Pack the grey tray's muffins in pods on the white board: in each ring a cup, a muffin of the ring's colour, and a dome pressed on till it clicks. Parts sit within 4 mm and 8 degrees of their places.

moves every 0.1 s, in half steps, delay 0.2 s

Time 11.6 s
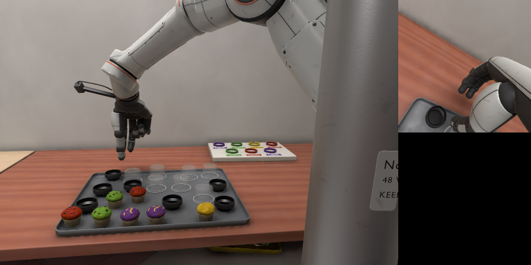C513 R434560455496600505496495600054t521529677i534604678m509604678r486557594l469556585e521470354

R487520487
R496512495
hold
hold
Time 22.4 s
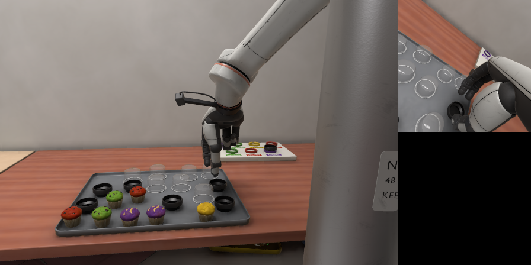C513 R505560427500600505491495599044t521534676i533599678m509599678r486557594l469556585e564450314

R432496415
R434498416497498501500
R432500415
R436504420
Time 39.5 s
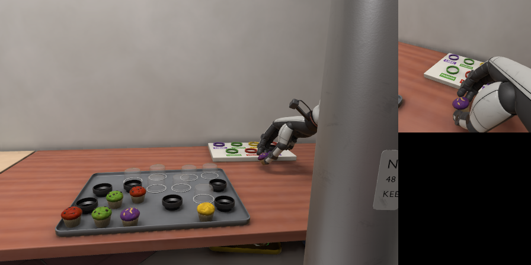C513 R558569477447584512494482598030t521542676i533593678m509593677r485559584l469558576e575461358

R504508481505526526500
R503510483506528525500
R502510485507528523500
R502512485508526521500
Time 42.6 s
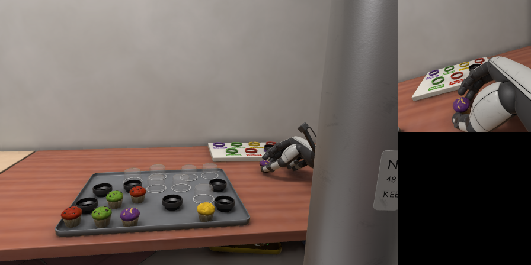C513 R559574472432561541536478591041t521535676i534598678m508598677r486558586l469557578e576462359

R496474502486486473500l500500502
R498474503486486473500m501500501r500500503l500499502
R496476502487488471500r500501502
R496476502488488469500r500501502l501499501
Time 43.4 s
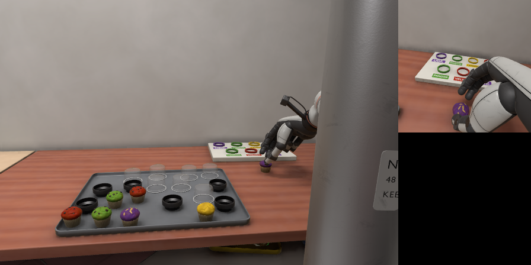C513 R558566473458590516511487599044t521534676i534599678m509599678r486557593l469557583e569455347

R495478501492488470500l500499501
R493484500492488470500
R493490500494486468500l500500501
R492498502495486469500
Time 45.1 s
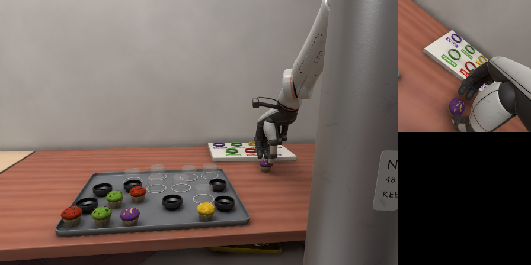C513 R557570474500600503489496599044t521533676i534599678m509599678r486557594l470556585e564456349

R501508498
hold
hold
Rt500501501i500498501m500497500
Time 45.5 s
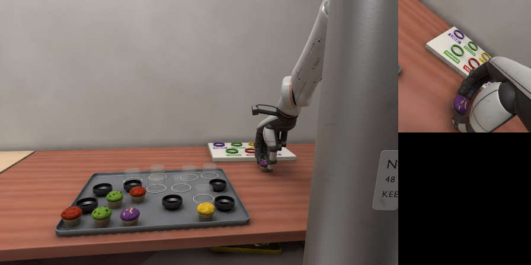C513 R557573474500600504489496599044t521533676i534599678m509599678r486557594l470556585e564456351

Rt500504501i500496501m500494500
Ri500496500
Rt500506500i500493500m500494500
Rt500501500i500493500m500499500
Rt501504499i500498499m500498499
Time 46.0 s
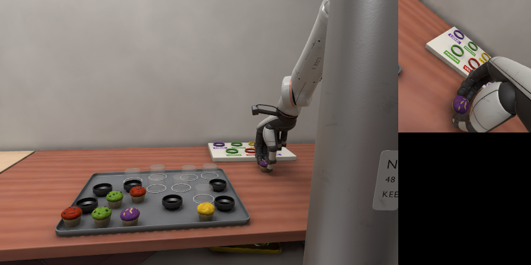C513 R557573474500600504489496599037t521536677i534595678m509594678r486557594l470556585e564456351

R501496498t501507498i499499498m500498498r500501496l501500497
R501486498i499500499m500498499r500500496
R500470500t500505499r500500496l501500496
R503446507i500498500r500500496l500500496
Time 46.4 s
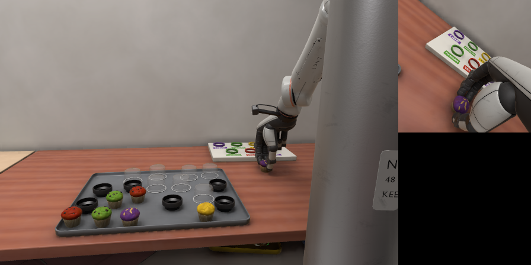C513 R557572474500600503489497599035t521538677i533595678m509593678r486557591l470556582e564456350

R509432517t500503499l500501497
R518438544500502500500r499501497l500501498
R527452572500504500500
R532472587500504500500t500504499i500497499r499501498l500501499
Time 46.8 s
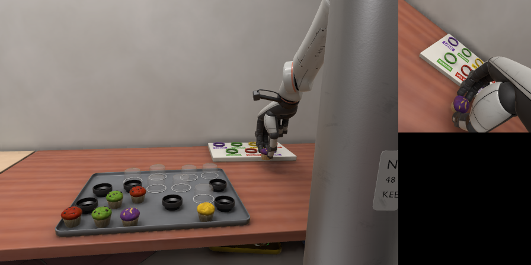C513 R559559479500600504489496599034t521538676i534594678m509593678r486557587l470557579e564456349

R534484591500504500500r500501498
R533492592500504500500m500498499l501500498
R533498590503504499500t500504500r500501498
R531504584504504500500l501500499
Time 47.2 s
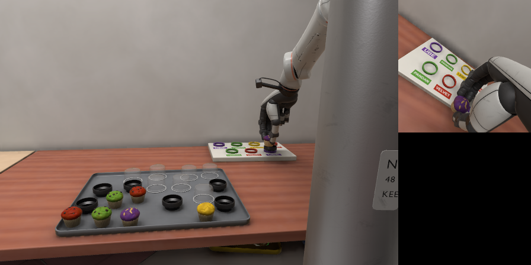C513 R567555501500600502492498600033t521539676i534593678m509592678r486558585l469557577e566464365

R527510575504504500500
R518516551503504499500
R510520527
R504512509
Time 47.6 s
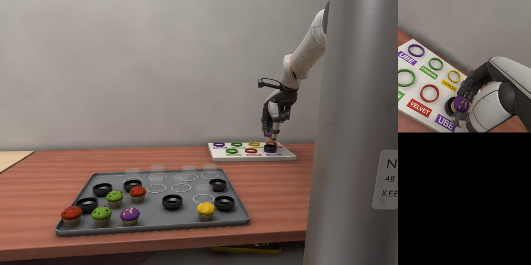C513 R572558515500600502495498600032t521539677i534593677m509592677r486559584l470558576e569475379

hold
hold
hold
R501508498
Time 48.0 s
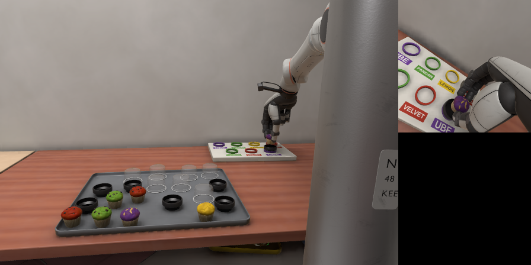C513 R572560516500600503495497600031t521540677i534593677m509592677r486559584l470558576e569477380

R502516501
R502522501
R501520498
R500516496
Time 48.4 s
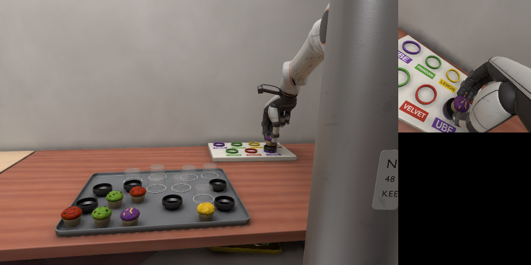C513 R572563516500600503495497600031t521540676i534593677m509592677r486559584l470558576e569477381

R499512497m500498500
hold
R501502498
Rt500504499i500498500
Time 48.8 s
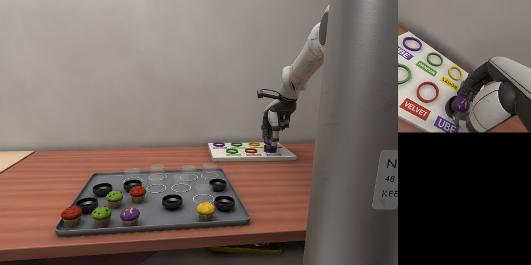C513 R572566516500600503495497600031t521540677i534593677m509592677r486559584l470558576e569478381

hold
hold
Rt500503500
Rt500501500i500499500m500499500
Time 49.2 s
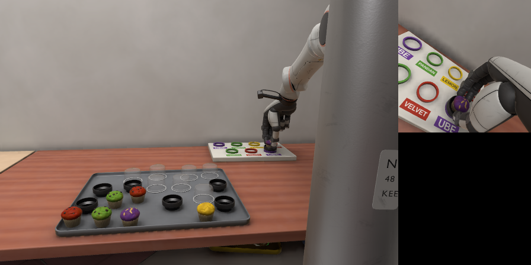C513 R572566516500600503495497600030t521540676i534592678m509592677r486559584l470558576e569478381

Rt500499500i500501500m500501500
Rt500498500i500502500m500502500
Rt500498500i500503500m500503500
Rt500497500i500503500m500503500
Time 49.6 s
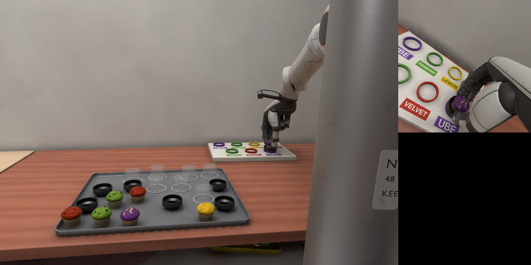C513 R572566516500600503495497600032t521539677i534593678m509592677r486559584l470558576e569478381

Rt500494500i500506500m500508501r500500502l500500501
Rt500491500i500508500m500513501r500498504l500498503
Rm500513500r500497505l500498506
Rm500506500r500498505
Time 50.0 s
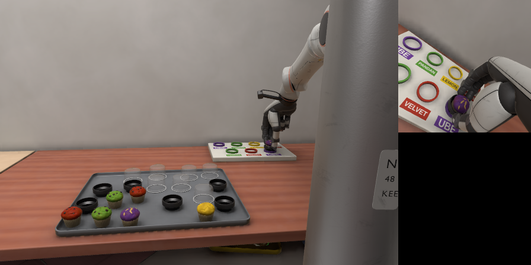C513 R572566516500600503495497600049t521531677i534601678m509603678r486557587l469556578e569478381

Rm499500500l501500505
Ri500501500m500497500r500500503
R501494498m500498500l501500502
R501482498r500501502
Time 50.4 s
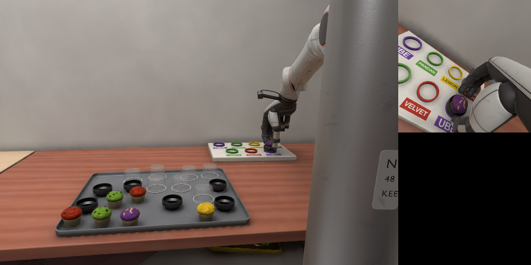C513 R572566516500600503495497600054t521529677i534603678m509605678r486556591l470556584e569478381

R497466498r500501502
R481448489502502501500
R462438477500504500500
R438448463500506500500
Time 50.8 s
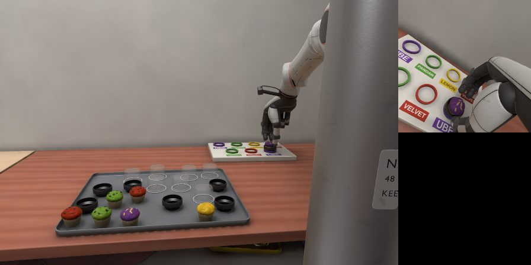C513 R571560515499600504496496600054t521529677i534604678m509604678r486557593l470556585e568476379

R418472453500508500500
R408492447498508499500
R406498446498508499500
R406502446498508499500
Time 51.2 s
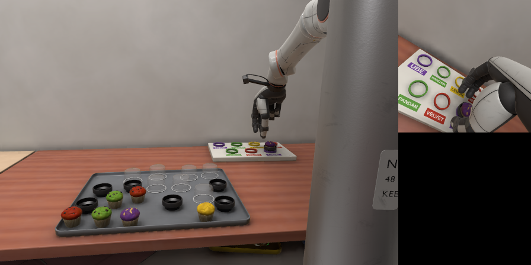C513 R554553506500600504502496600054t521529677i534604678m509604678r486557594l470556585e561467369

R409504445498508499500
R409504445498508499500
R408504447500508500500
R410504448500508500500
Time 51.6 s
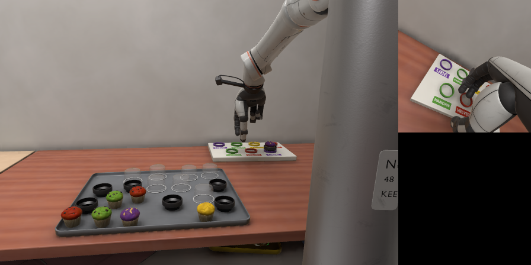C513 R534554494501600504508496600054t521529677i534604678m509604678r486557594l470556585e554462361

R408506447497508501500
R408506447497508501500
R410504448499508502500
R410504448499508502500
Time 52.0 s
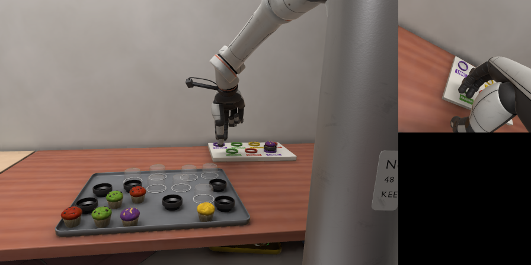C513 R513555483501600504515496599054t521529677i534604678m509604678r486557594l470556585e548460355

R411504446498508499500
R411506446498508499500
R408504447499508502500
R410506448499508502500
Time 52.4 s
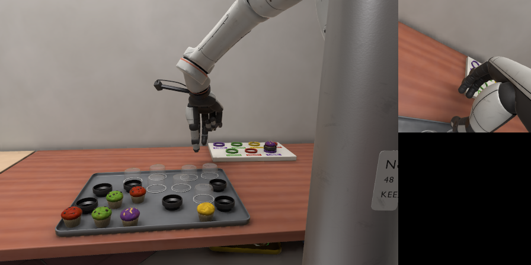C513 R493557472501600504521496598054t521529677i534604678m509604678r486557594l470556585e541460352

R414508448498508499500
R416514450498508499500
R425520455499506502500
R449522469499504502500
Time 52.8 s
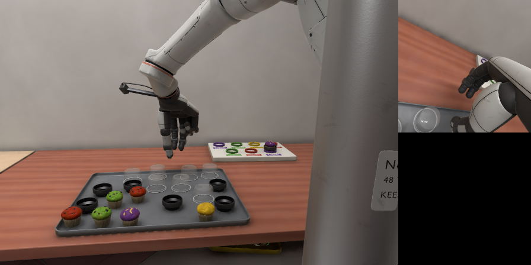C513 R473559460502600504528496596054t521529677i534604678m509604678r486557594l470556585e532462351

R476520486
R492512493
hold
hold
